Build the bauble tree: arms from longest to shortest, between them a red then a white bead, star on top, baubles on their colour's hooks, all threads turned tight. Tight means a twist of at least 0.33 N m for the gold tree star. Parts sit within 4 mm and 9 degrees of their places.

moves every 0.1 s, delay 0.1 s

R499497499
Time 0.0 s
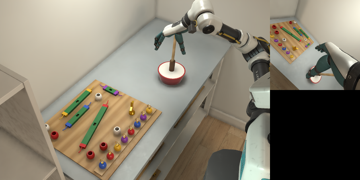C544 R532678493500600500405500532096t515488623i521606624m504606625r487607622l472604602e622675483

Rm500498500
Ri498500500m500481499r500489501l500498501
Ri496500500m500456485r500458494l502476507
Ri495500500m502444462r502436467l506446496
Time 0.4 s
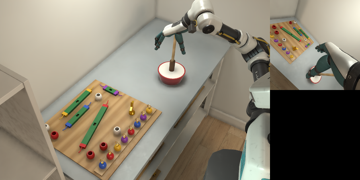C544 R532678493500600500405500532092t515488623i519606624m504585623r487591622l472598605e622676483

Rm502458456r503448447l507439468
Ri498500500m502482468r502476456l504462454
Rl502488463
Rm500499494l500500483
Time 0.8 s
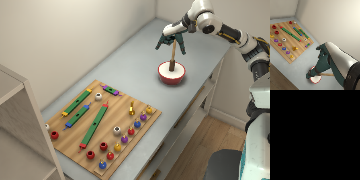C544 R532678493500600500405500532072t515488623i516605624m506544579r490539571l478539565e622676483

Rt500501500i500499500m500500496r500501495l501500494
R502494497t500511501i500489501e506492498
R506488496t500514501i500488501m500500498e510486497
R513477494t500515501i500485501e514482496
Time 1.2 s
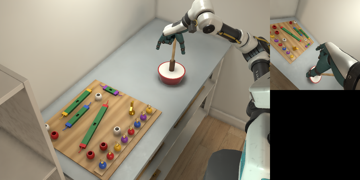C544 R533677492500600500405500532058t515497624i516596625m506544575r490540566l479539560e624673483

R521468492t500513500i500486500e520472492
R525463490t500513500i500487500e531456484
R525462490t500513500i500488500e535449477
R521467491t500507500i500495500r500500499
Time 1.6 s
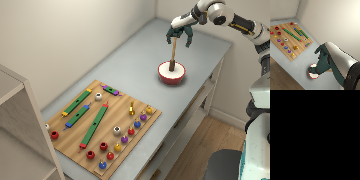C544 R542664489500600500405500532034t515513624i516580625m506544574r490540566l479539559e635657477

R514476493t501518498i501483498m500500497r500500497l500501498
R507486497t500502500i499498500m501500500r500499500l500501500
R502493499t500505499i500493499r500500501l500500501
Rt499494501i499506501m500500502
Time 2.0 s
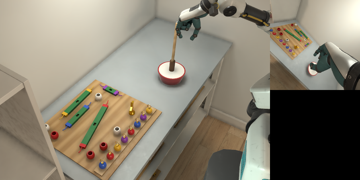C544 R547658488500600500405500531021t515522624i515571625m507543574r490540566l479540559e640649472

hold
hold
Ri500502500
hold
R499497498
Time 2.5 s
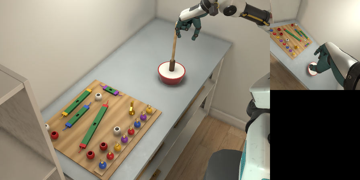C544 R547658488500600500405500532026t515518625i515575625m506544574r490540566l479539560e640648472

R498496498
hold
R499497498
hold
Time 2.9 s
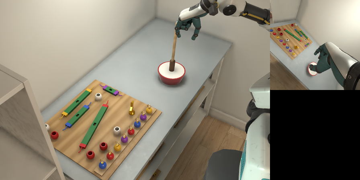C544 R546658488500600500405500532026t515518625i515575625m506544574r490540566l479539560e641646471

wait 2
R499497499
R498497501500500501500
R497496505500501503500
R495496509500501504500
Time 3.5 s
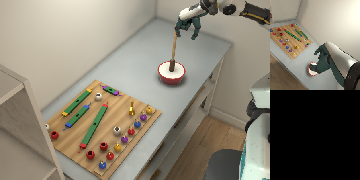C544 R546657488499600500405499532026t515518625i515575625m506544574r490540566l479539560e640647471

R493496512499501505500
R492496515499501505500
R491497517499501506500
R490498520499502507500
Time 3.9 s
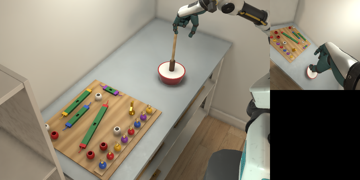C544 R543657494492600499406493533026t515518625i515575625m506544574r490540566l479539560e637652475

R488499523498503508500
R486501526498503508500
R485503527498503508500
R484506528497504509500e471541516
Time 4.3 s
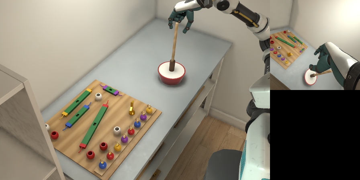C544 R538657504482598496408484537026t515518625i515575625m506544574r490540566l479539560e632662479

R482509529496505509500e465546515
R478514529495505508500e464542512
R476518528495505507500e466534507
R474522526494505506500e463535505
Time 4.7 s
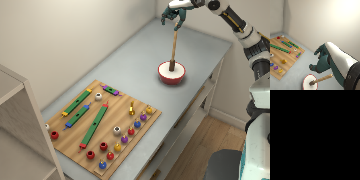C544 R530662516470595491413476544026t515518625i515575625m506544574r490540566l479539560e618679484

R472526523494505505500
R469529520493505504500
R466534515493505503500
R463537510493504501500
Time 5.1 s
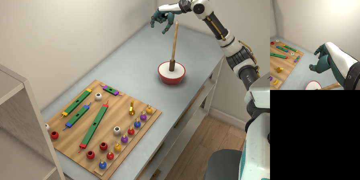C544 R518674525463591484418476552026t515518625i515575625m506544574r490540566l479539560e602692484

R460539504493503500500
R457540498492503499500
R456541491493502497500
R456541485493501496500
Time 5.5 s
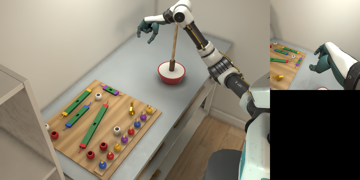C544 R502690526462589476420482558026t515518625i515575625m506544574r490540566l479539560e583702478

R455539479494500496500
R456538474494499495500
R457535469495498494500
R459532465496498494500
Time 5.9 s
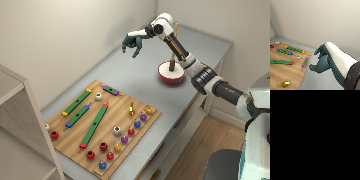C544 R484707518469589467419493558026t515518625i515575625m506544574r490540566l479539560e565707469

R462529462497498494500
R464526460497497494500
R467522460498496494500
R471519461499496494500
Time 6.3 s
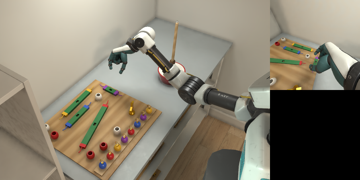C544 R469719503478590461416503555026t515518625i515575625m506544574r490540566l479539560e552710457

R475516463499496494500
R478513464499496495500
R482510468500496496500
R486508472500497496500
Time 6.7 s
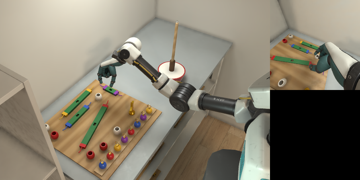C544 R459726488487590459414510550026t515518625i515575625m506544574r490540566l479539560e544709448

R489506476500497497500
R491503481500498498500
R494502487500498498500
R498500492
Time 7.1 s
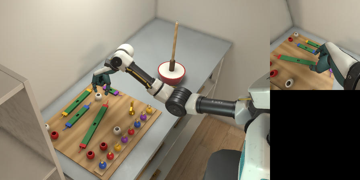C544 R454729480492591459413514547026t515518625i515575625m506544574r490540566l479539560e540709443

hold
R501498498
hold
hold
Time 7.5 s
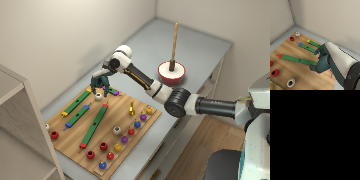C544 R454730479494591458412515546026t515518625i515575625m506544574r490540566l479539560e540709443

hold
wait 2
R503499499
hold
hold
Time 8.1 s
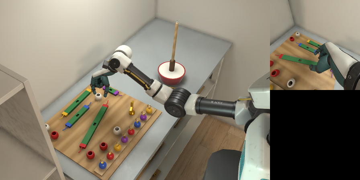C544 R454730479494591458412515546026t515518625i515575625m506544574r490540566l479539560e540709443

hold
R498502494501498502500
R496507488502495503500
R492518477503493506500
R489527470504492509500
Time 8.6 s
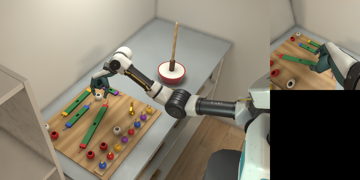C544 R453732476493591460410512543026t515518625i515575625m506544574r490540566l479539560e541713441

R488536470504492509500
R491536477503493506500
R494529485502496503500
R498521491
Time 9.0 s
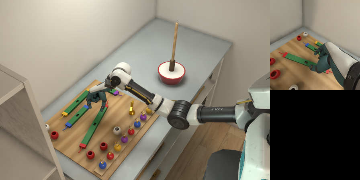C544 R448746466488592463406501533026t515518625i515575625m506544574r490540566l479539560e543722435

R500509496
R501503498
hold
hold
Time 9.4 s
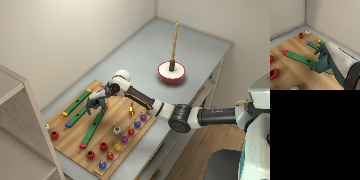C544 R448751465487592463406500533026t515518625i515575625m506544574r490540566l479539560e544723434

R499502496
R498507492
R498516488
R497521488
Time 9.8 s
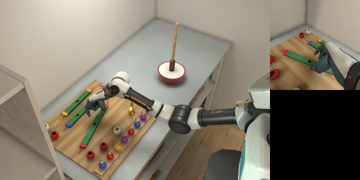C544 R447754463487592463406500533026t515518625i515575625m506544574r490540566l479539560e544724432

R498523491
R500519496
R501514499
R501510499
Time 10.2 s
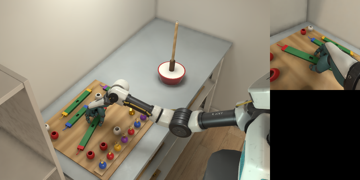C544 R446763461487592463406500533026t515518625i515576625m506544574r490540566l479539560e544726431

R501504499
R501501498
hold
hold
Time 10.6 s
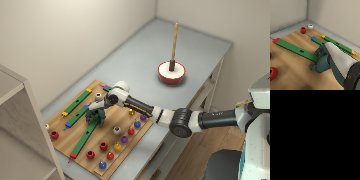C544 R446764461487592463406500533026t515518625i515576625m506544574r490540566l479539560e544726431

R501492498
R501483498
R500471499
R499466497500501501500
R492472487500503500500
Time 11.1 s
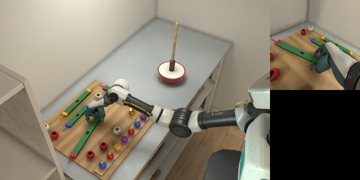C544 R446757461487592463406500533026t515518625i515576625m506544574r490540566l479539560e544725431

R486484477500504500500
R486492474500503500500
R491495480500503500500
R496496489
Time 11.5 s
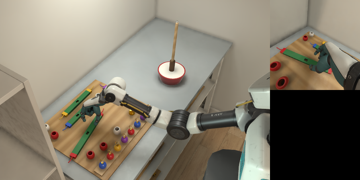C544 R441751453485592464407500537026t515518625i515576625m506544574r490540566l479539560e540724425

hold
hold
R500503496
R499508493
